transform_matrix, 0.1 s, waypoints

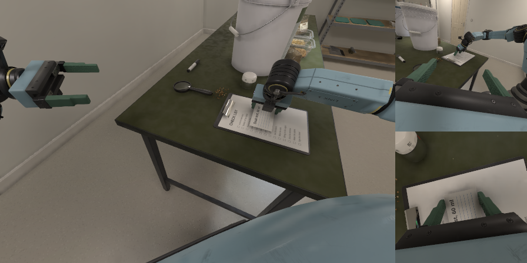R 440 -438 23, 36 -35 -87, -70 -72 0, 76. L 506 96 212, -16 -98 -10, -98 17 -10, 110. Camera 94 -28 418, 62 -24 -75, -36 -93 0
right matrix: 0.621 -0.698 0.357 0.440 -0.606 -0.716 -0.345 -0.438 0.497 -0.002 -0.868 0.023; gripper: 0.076
left matrix: -0.114 -0.980 -0.163 0.506 -0.084 0.173 -0.981 0.096 0.990 -0.098 -0.102 0.212; gripper: 0.110

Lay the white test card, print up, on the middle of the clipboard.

right matrix: 0.612 -0.708 0.353 0.440 -0.616 -0.706 -0.348 -0.437 0.496 -0.005 -0.868 0.019; gripper: 0.074
left matrix: -0.114 -0.980 -0.163 0.506 -0.084 0.173 -0.981 0.096 0.990 -0.098 -0.102 0.213
